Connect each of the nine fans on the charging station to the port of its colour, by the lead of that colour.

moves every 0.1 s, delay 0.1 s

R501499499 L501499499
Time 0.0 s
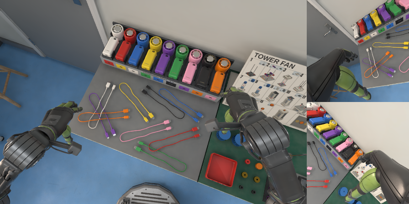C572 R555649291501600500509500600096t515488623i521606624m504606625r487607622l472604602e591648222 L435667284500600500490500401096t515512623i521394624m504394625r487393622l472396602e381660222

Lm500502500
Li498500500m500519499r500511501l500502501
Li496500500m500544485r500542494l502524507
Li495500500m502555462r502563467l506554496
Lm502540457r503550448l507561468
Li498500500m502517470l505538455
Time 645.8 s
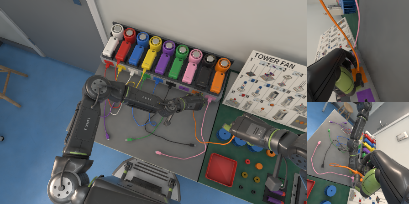C572 R567661277509598515415500553001t517535607i518558608m507545563r490543556l478542551e618645201 L554730333531560574407503537005t517467607i519440609m507455563r490457556l478459551e450664315

L500499500500501499500
L500499500498501496500
L499499501497500494500
L497500502500499499500
L498499502503500505500
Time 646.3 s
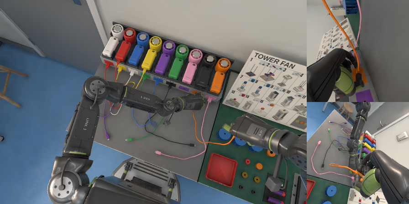C572 R567661277509598515415500553001t517535607i518558608m507545563r490543556l478542551e618645201 L554730333535560572408508537005t517468607i519440609m507455563r490457556l478459551e448667315

L500498500504500508500
L501498500503500508500
L501499500500500502500e503500500
L500499501498500495500
L499499501497500492500
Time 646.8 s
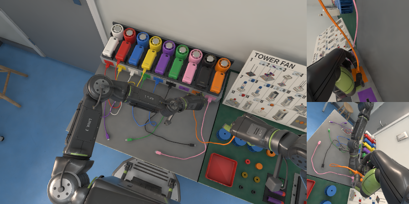C572 R567661277509598515415500553001t517535607i518558608m507545563r490543556l478542551e618645201 L554730333530560574407499537005t518468607i519441609m507455563r490457556l478459551e450664315

L498499502498500493500
L499499502500500499500
L500499502501500503500
L500499502501500503500
hold
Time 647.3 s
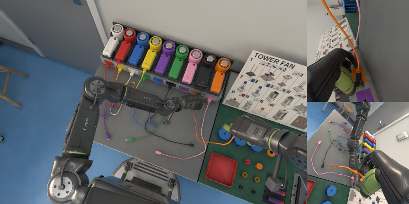C572 R567661277509598515415500553001t517535607i518558608m507545563r490543556l478542551e618645201 L554730334532560573407503538005t518468607i519441609m507455563r490457556l478459551e449666315

hold
L500499499502499505500
L500499498503499508500
L499499498501499502500
L498499499497500493500
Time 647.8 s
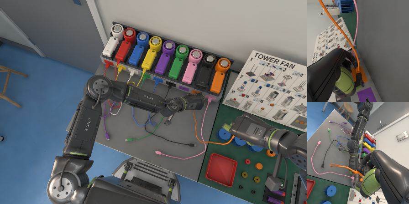C572 R567661277509598515415500553001t517535607i518558608m507545563r490543556l478542551e618645201 L554730334527560575407496537005t518468607i519441609m507455563r490457556l478459551e452662315

L498499500496500489500
L499499500497500490500
L500499500499500498500
L502498500502500507500t503483491i503519486m500500499
L502498500504500511500
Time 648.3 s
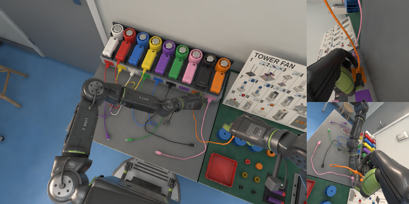C572 R566661277509598515415500553001t517535607i518558608m507545563r490543556l478542551e618645201 L554730333533560573407507536005t518468607i519441609m507455563r490457556l478459551e449667315

L500498501504500509500
L498498501501500502500
L497498502498500494500
L497499502497500491500
L498499502498500493500
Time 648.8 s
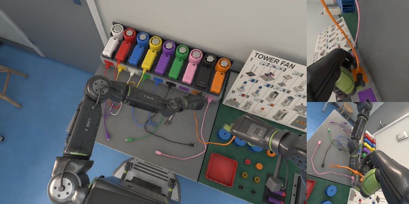C572 R567661277509598515415500553001t517535607i518558608m507545563r490543556l478542551e618645201 L554730333531560574407503537005t520468607i518441608m507455562r490457556l478459551e448667315

L500500502500500499500
L500500502502500504500
L500500503503500506500e514481499
L500500504502500506500
L499499504500499501500
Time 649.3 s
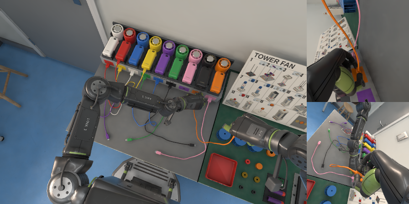C572 R567661277509598515415500553001t517535607i518558608m507545563r490543556l478542551e618646201 L554730334530560574407500537005t520468607i518441608m507455562r490457556l478459551e452663315

L499499505499499497500
L499499505499500497500
hold
L499499505
Lt500482491i504518488
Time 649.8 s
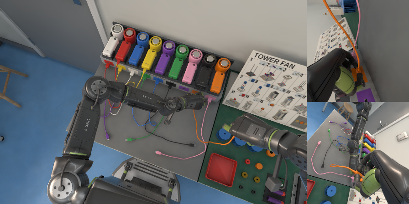C572 R567661277509598515415500553001t517535607i518558608m507545563r490543556l478542551e618646201 L554730334531560573407503537005t520468607i519441608m507455562r490457556l478459551e450665315

hold
hold
L499498502499499496500
L498497500498499494500
L499497500499500500500
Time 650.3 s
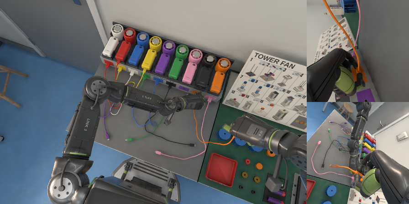C572 R567661277509598515415500553001t517535607i518558608m507545563r490543556l478542551e618646201 L554730334532560573407505537005t520468607i518441608m507455562r490457556l478459551e449666315

L499498500503500508500
L500498500505500512500
L501499500504499511500e520477495
L501499500501500502500t499482490e502504500
L500500501497500492500
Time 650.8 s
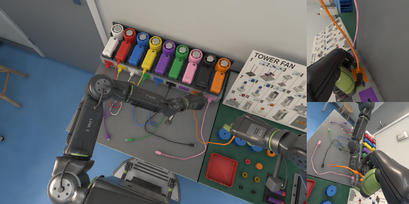C572 R567661277509598515415500553001t517535607i518558608m507545563r490543556l478542551e618645201 L555730334525561576407492536005t520468607i518441608m507455562r490457556l478459551e454660314

L498500502495500488500
L497501502496500489500
L498500502500500498500
Rt501511495 L499500502503500507500
L500499502504500510500
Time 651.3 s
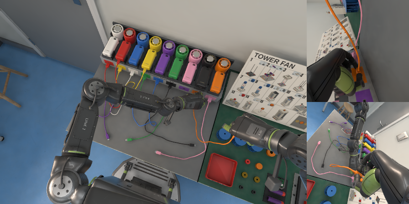C572 R567661277509598515415500553001t517535607i518558608m507545563r490543556l478542551e618645201 L554730334531561573407504537005t519468607i518441608m507455562r490457556l478459551e449667315

L500499502503500508500
L500499502501500501500
L499499503499500496500
L499499503499500499500
L499499504501500503500
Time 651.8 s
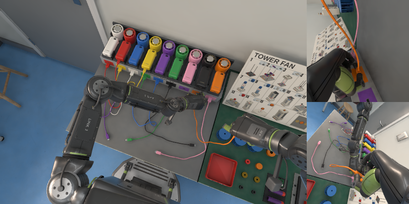C572 R567661277509598515415500553001t518535607i518558608m507545563r490543556l478542551e618645201 L554730334528561574407498537005t519468607i518441608m507455562r490457556l478459551e451664315

L500499505501499500500
L499499505499499496500
hold
L499499505
hold
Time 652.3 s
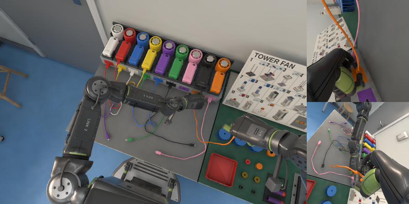C572 R567661277509598515415500553001t518535607i518558608m507545563r490543556l478542551e618645201 L555730334529561574407499537005t519468607i518441608m507455562r490457556l478459551e451665315

hold
L500500506502500500500t501474484i506524482m500500501
L500500507503500499500t501472481i506526479
L500500508
L501500509501499499500
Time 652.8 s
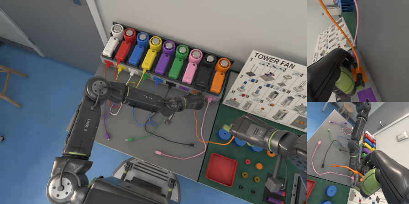C572 R566661277509598515415500553001t518535607i518558608m507545563r490543556l478542551e618645201 L555730334530559575407499537005t519468607i519441608m507455563r490457556l478459551e450666315

L501500510501499501500m500500499
L500500510501499502500
Lt502472480i505526480
L499499507500500499500
hold
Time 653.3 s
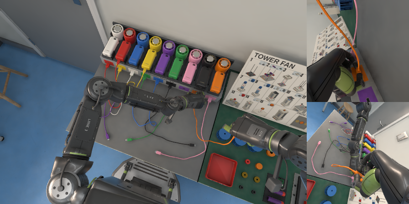C572 R567661277509598515415500553001t518535607i518558608m507545563r490543556l478542551e618645201 L555730335529559575407498537005t519468607i519441608m507455562r490457556l478459551e451666315

hold
L500499506
hold
L500499507
L500500509500499499500t502471479i505527479
L500500512
L500500513499499498500
